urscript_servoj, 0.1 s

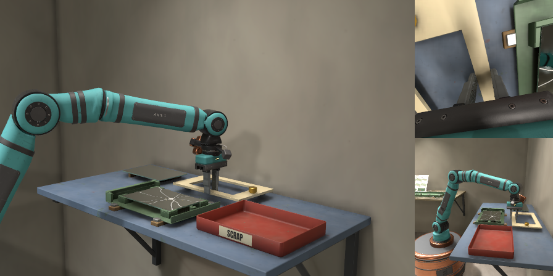R joints 14 22 79 -1 79 -113, 850 -199 40, -1 -1 -100, -99 -15 1, 27. Base. Camera -182 -1445 492, 62 76 -17, 78 -63 1
servoj([0.2443, 0.3812, 1.3727, -0.0115, 1.3873, -1.9680])
rq_move(191)
set_base([0.000, 0.000, 0.0000])

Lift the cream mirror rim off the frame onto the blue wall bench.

servoj([0.2449, 0.3804, 1.4066, -0.0082, 1.3421, -1.9691])
rq_move(255)
set_base([0.000, 0.000, -0.0001])
